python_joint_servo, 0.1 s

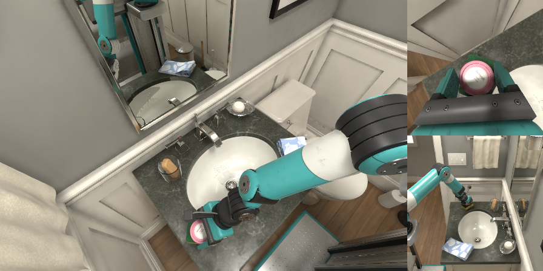R joints -50 65 90 -13 -13 162, 582 402 926, 23 60 -76, 93 -36 0, 70. Torso joints 815. Camera 485 437 1567, 46 -34 -82, -65 -76 -4
arm.servo_j([-0.867, 1.126, 1.573, -0.219, -0.226, 2.832])
arm.gripper.move(0.070)
torso.move(0.815)

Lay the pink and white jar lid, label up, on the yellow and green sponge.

arm.servo_j([-0.866, 1.143, 1.567, -0.220, -0.235, 2.828])
arm.gripper.move(0.060)
